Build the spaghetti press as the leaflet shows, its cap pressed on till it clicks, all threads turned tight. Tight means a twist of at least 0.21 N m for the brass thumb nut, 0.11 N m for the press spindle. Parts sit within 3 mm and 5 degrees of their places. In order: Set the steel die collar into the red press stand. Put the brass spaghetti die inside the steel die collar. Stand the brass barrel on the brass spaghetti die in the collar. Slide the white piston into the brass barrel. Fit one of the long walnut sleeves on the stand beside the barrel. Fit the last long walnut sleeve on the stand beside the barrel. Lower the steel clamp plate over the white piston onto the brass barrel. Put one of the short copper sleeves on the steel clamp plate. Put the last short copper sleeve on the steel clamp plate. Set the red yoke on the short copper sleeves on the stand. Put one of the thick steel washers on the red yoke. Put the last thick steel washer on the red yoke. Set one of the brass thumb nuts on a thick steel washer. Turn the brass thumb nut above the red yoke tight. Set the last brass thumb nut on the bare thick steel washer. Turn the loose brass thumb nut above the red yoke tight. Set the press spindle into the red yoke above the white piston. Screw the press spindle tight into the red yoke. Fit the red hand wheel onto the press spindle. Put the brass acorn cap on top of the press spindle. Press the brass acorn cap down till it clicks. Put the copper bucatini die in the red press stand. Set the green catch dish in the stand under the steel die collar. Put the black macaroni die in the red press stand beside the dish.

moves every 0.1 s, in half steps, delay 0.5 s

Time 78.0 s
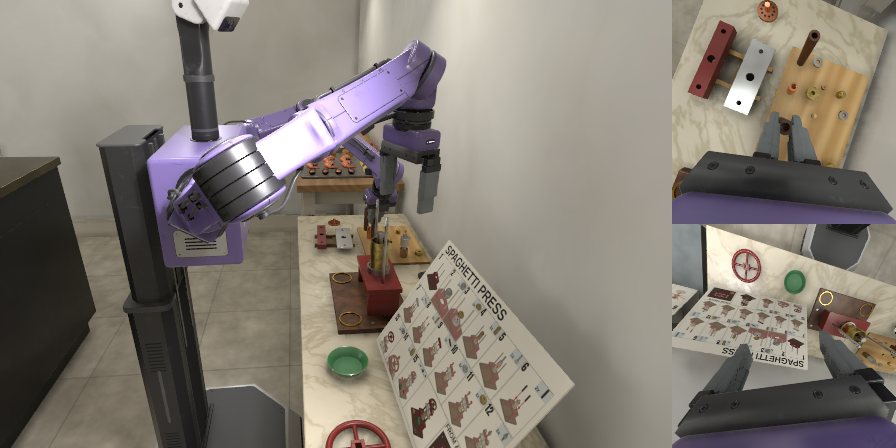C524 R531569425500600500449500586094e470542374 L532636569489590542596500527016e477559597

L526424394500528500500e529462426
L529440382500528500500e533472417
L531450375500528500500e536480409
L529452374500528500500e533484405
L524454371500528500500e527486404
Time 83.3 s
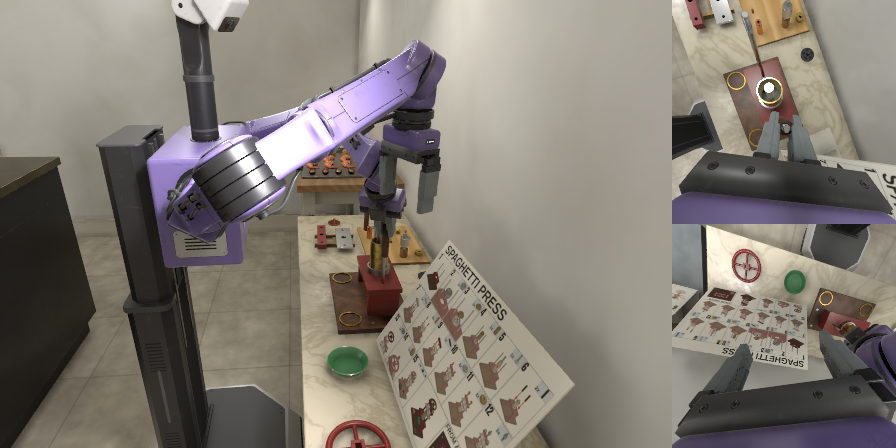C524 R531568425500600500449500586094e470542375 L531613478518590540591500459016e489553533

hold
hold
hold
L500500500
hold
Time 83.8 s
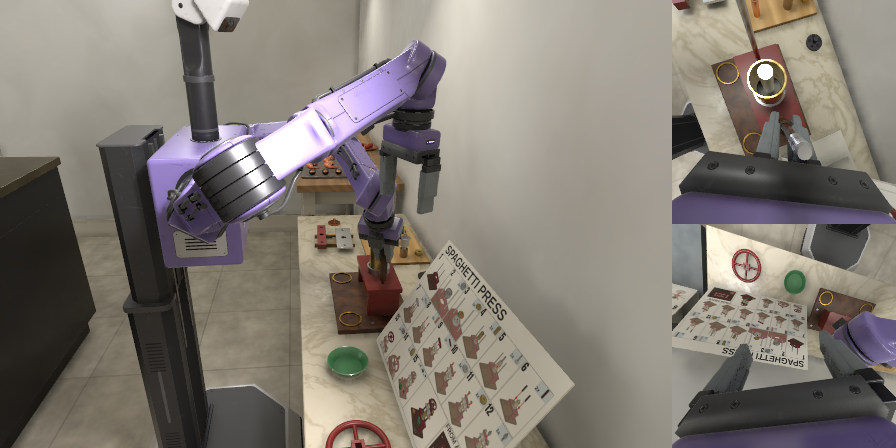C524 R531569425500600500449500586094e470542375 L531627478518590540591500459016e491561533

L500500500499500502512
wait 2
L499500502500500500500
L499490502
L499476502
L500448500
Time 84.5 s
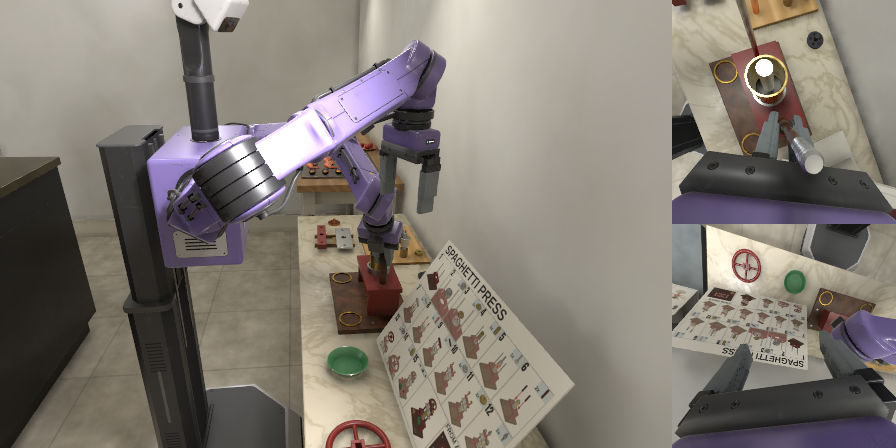C524 R531569425500600500449500586094e470542375 L531628478518590539591500459028e491562533

L500418500e490458501
L500388500e485444502
L500370500e479436499
L500360504e475432499
L501356510e469430500
L499368532500498500500e472430518
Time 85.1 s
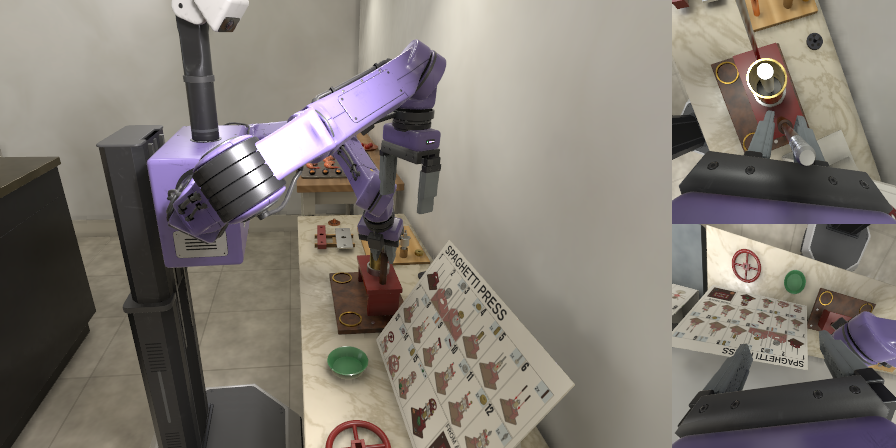C524 R531569425500600500449500586094e470542375 L531624478518590539591500459028e490558533

L498386563500492500500e477432545
L498420598502486501500e483442577
L498456624502480501500e491456601
L497488640502478501503e493472616
L499508645502478501500e492484622
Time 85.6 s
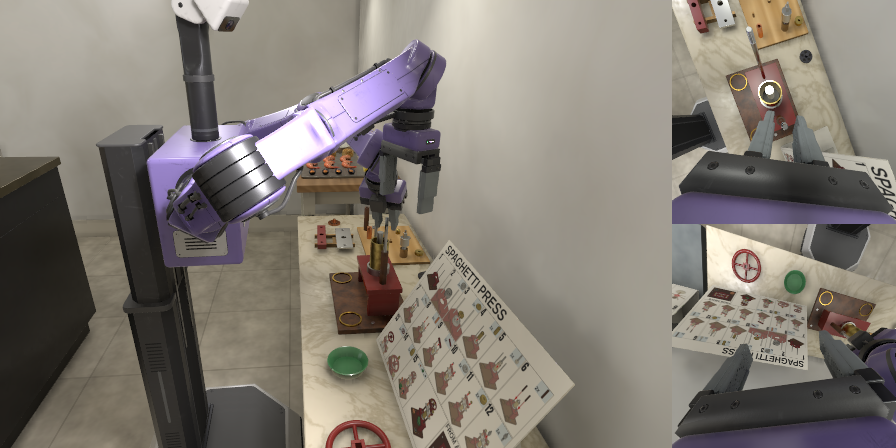C524 R531569425500600500449500586094e470542375 L531598479518590539591500459028e485545534

L498518647502478501500e489494623
L498524647502478501500e484502620
L498530647500476500500e481508618
L497536644500476500500e477516613
L498542643500476500503e475524607
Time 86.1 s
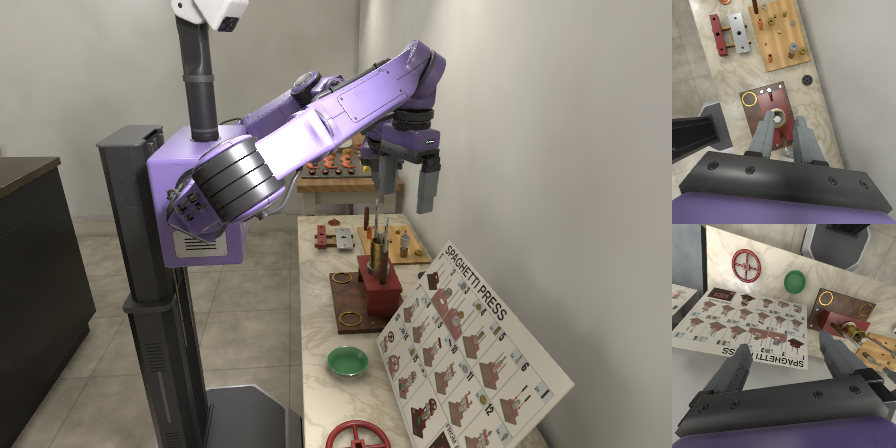C524 R531569425500600500449500586094e470542374 L531586499514590541595500468031e483536553

L497550640502478501500e474530602
L497556637502478501500e472538598
L496562634502478501500e470542592
L497566630502478501500e468548586
L498572628502478501500e467550579
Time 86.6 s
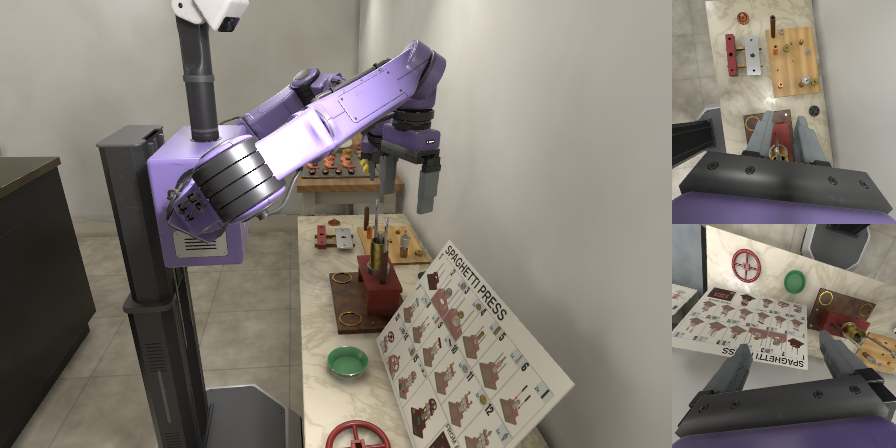C524 R531569425500600500449500586094e470542374 L530590527508590542598499483031e479538576

L498576624500478500503e465554575
L497580621500478500500e466558569
L496582620500480500500e465560563
L496582620502480501500e464560558
L497582621502480501500e463558552
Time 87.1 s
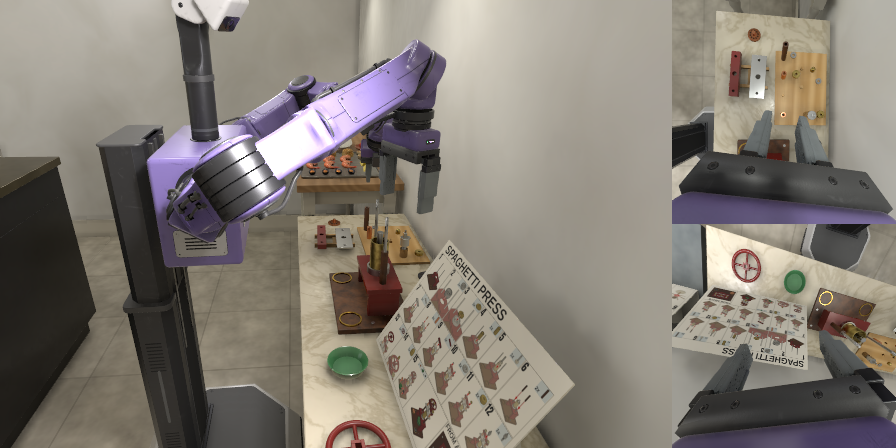C524 R531569425500600500449500586094e470542374 L530602554501590543600500498034e473546594

L498582619500478500500e465554544
L499582615500480500503e467552538
L498578609501480498500e471548531
L498570591503484499500
L498560563
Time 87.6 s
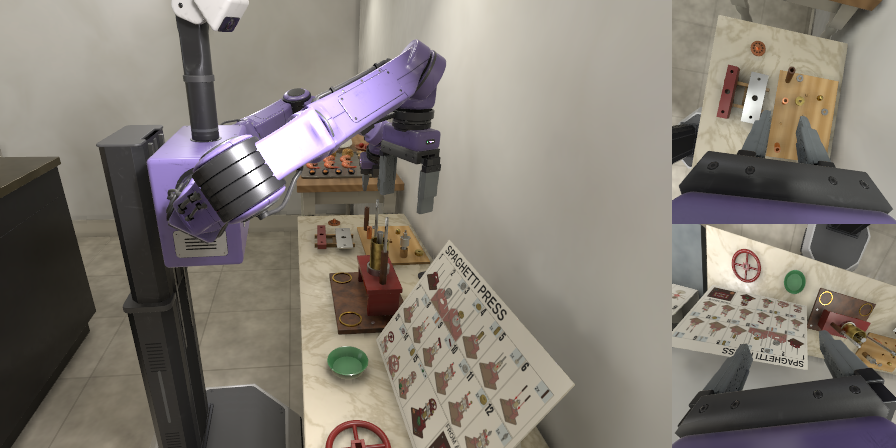C524 R531569425500600500449500586094e470542374 L529618578495590543599500512037e467558607

L499544535500494500500
L499528513
hold
L499504502
hold
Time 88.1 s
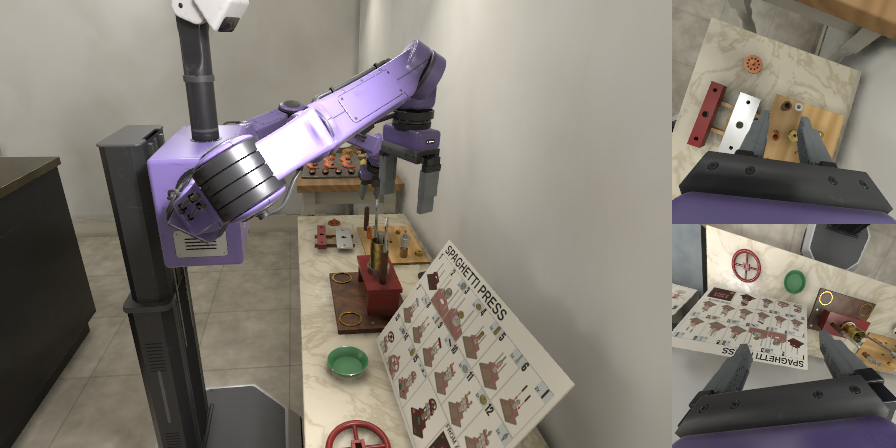C524 R531568425500600500449500586094e470542374 L529634600488590542597500526040e462567613

hold
hold
hold
L500512504
L498526511
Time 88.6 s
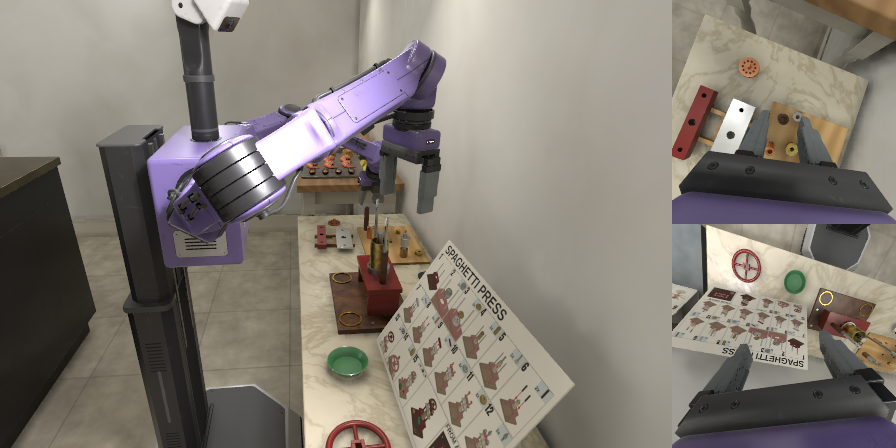C524 R531569425500600500449500586094e470542374 L529638602488590542596500527040e461568613

L498546511
L497558508501500498488
L498558503
L499548502
L500532500
L500520500e503514499
hold
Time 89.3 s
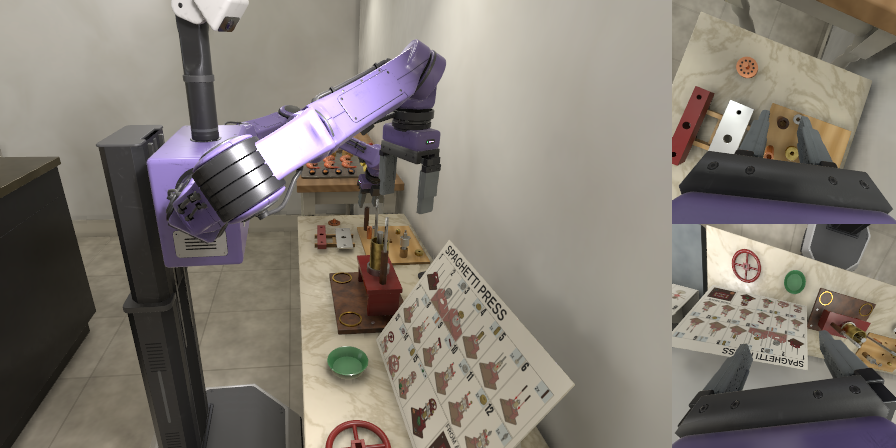C524 R531568425500600500449500586094e470542374 L529643604488590542596500527028e462570613

hold
hold
L498500499500500500472
hold
hold
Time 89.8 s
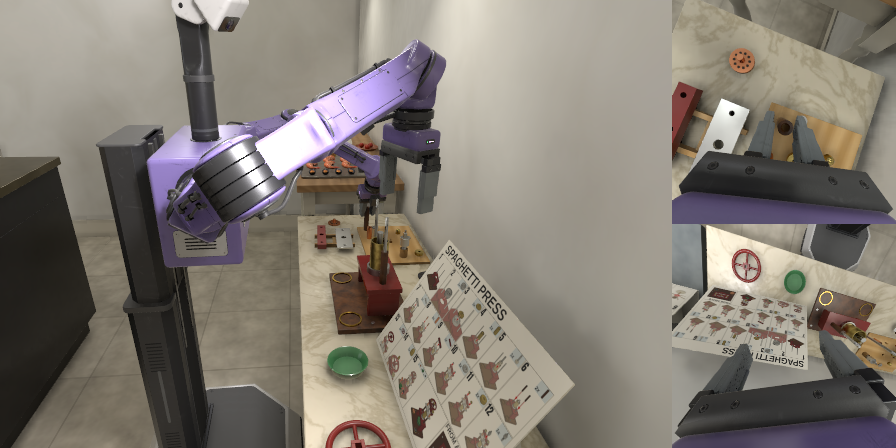C524 R531569425500600500449500586094e470542374 L529650604489590542596500527028e463573613

hold
hold
hold
L500486500
L500468500
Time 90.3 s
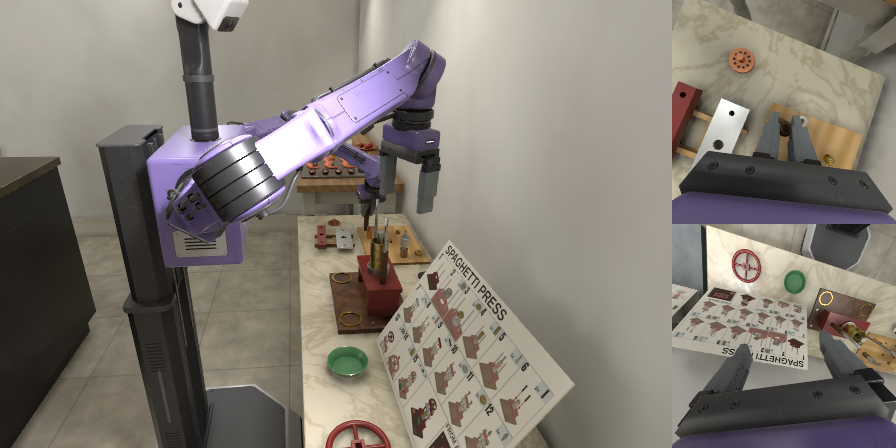C524 R531569425500600500449500586094e470542374 L529650604489590542596499527017e462573613

L500436500
L500408500
L501384498e485460505
L500372496e487456501
L500368486e493452496
L499370471501496503500e501444487
L497380444501480503500
L496394420501458503500
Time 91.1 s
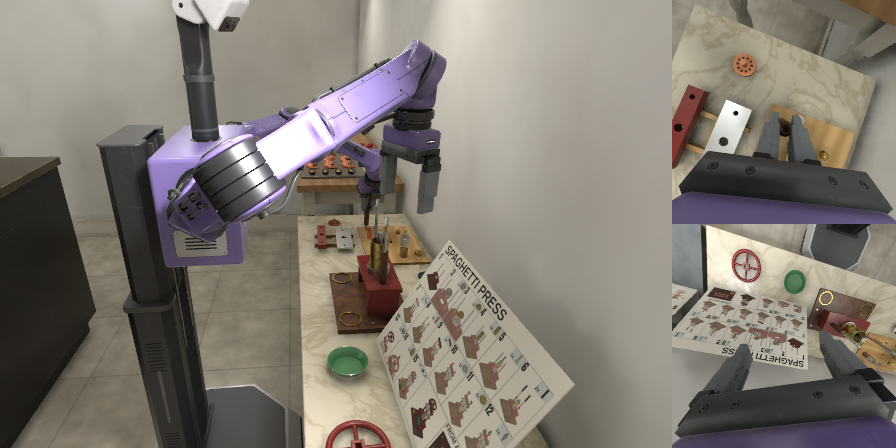C524 R531569425500600500449500586094e470542374 L529641604489590542596499527017e460568614

L495412395502442501500
L494428381500436500500
L495440372500434500500e549422415
L494448366500436500500e545432410
L495452365500436500500e539438407
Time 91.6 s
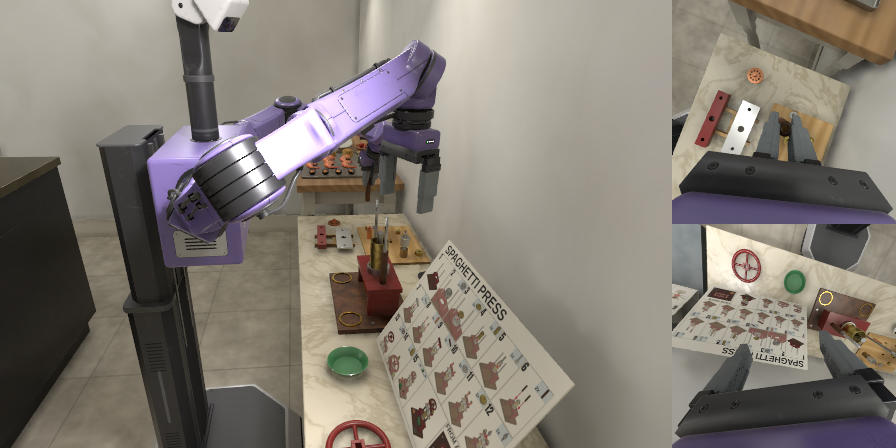C524 R530568425500600500449500586094e470542375 L528614597485590541594500534017e461557610

L495452365500436500500e534442404
L496450363500436500500e527446404
L496450363498436499500e522452405
L496452363498436499500e518460407
L498452364498436499500e512466409
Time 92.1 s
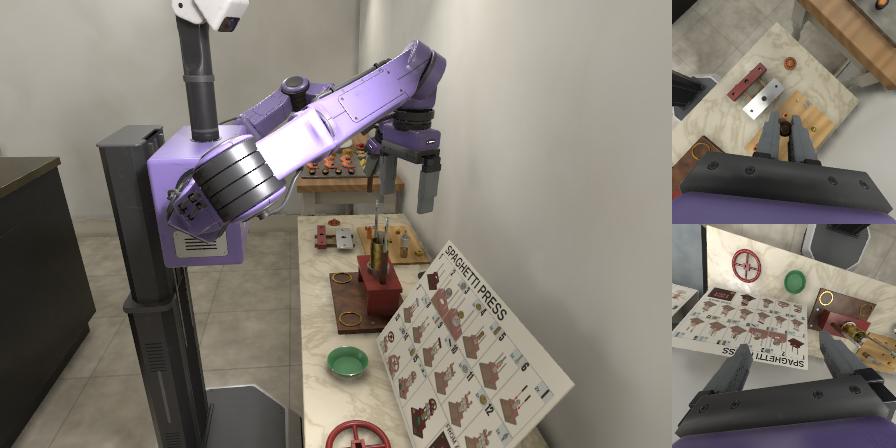C524 R531569425500600500449500586094e470542375 L527601572469590532571499571017e471541594

L498452364499438502500e510472412
L499450365500438500500e508476415
L499452362500438500500
L499452365498438499500
L500456372498440499500
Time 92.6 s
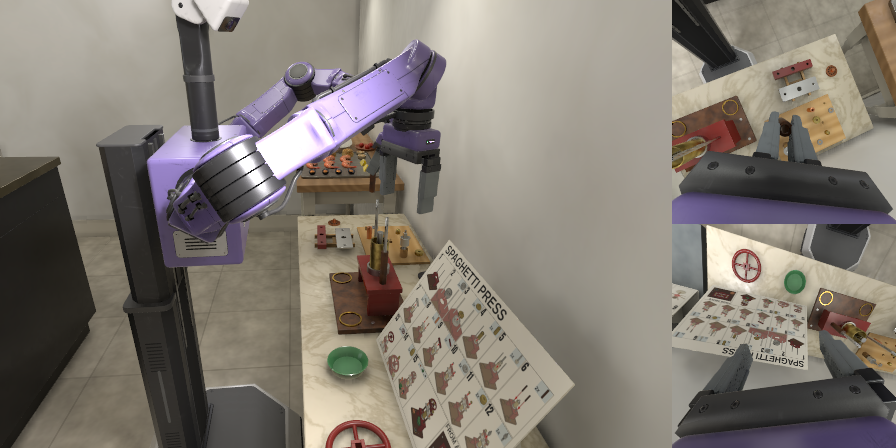C524 R531569425500600500449500586094e470542375 L527592548460590517538499592017e475532575

L501462385497446501500
L501480416497458501500
L502498444498474499500
L501510472500486500500
L500510488500494500500
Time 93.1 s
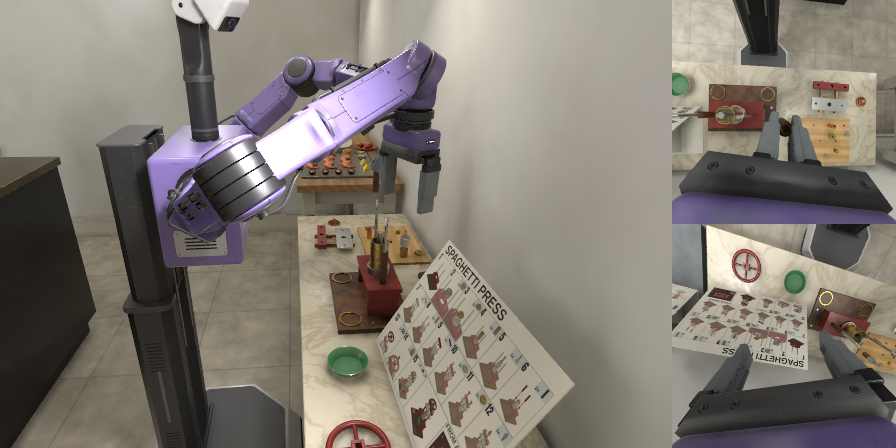C524 R531569425500600500449500586094e470542374 L527582519456590498493499600017e476527558

hold
hold
hold
hold
hold
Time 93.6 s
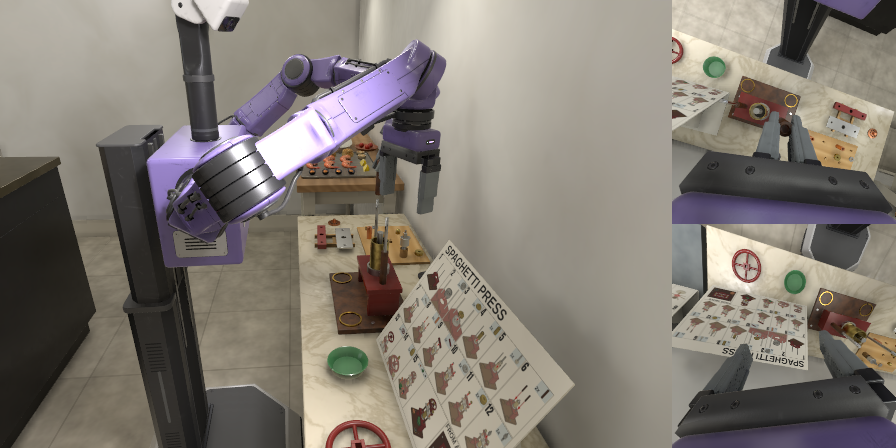C524 R531569425500600500449500586094e470542374 L527580507458590489474499596017e476527553

L499500502
L496504502
L494506501
L497510501
L497512501
L500514500
L500512500
hold
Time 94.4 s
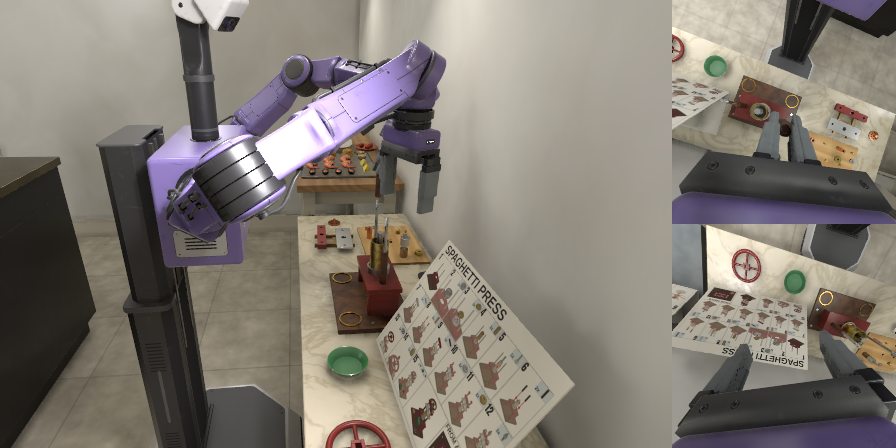C524 R531569425500600500449500586094e470542374 L526581507457590489473499596017e476527553

hold
hold
hold
L500516500
L500534500e508510510
